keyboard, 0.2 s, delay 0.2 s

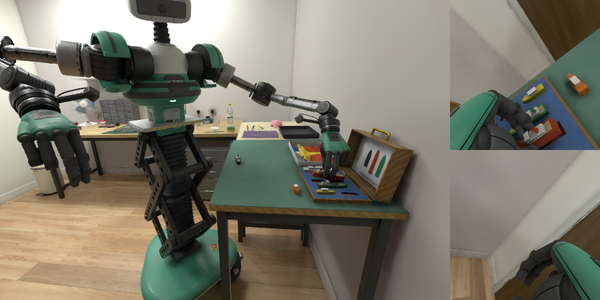R -275 146 333, 18 97 -17, 71 -25 -66, 21, tips 14 29 124, 24 65 125, 7 65 126, -10 40 66, -21 39 60. L 339 295 634, 0 100 0, 13 0 99, 15, tips 15 -31 124, 23 -61 126, 6 -61 125, -10 -42 56, -22 -42 51. Base. Camera 347, -1 30 95, 100 4 0

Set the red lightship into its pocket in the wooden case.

L> w1 k2 q1 l2 x15
